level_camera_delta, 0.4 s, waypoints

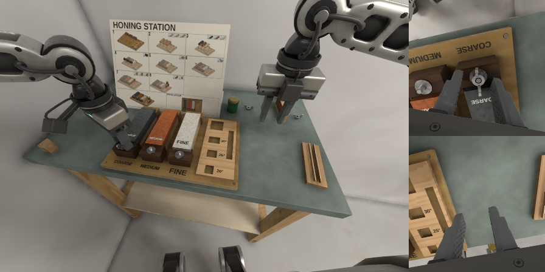R 170 251 288, 0 100 0, 98 0 -18, 32. L -220 309 257, 0 100 0, -81 0 58, 38. Base. Head -5 48. Camera 383, 0 75 67, 100 0 0

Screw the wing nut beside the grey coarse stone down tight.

R500500500 L497501498500500500500 B500500500
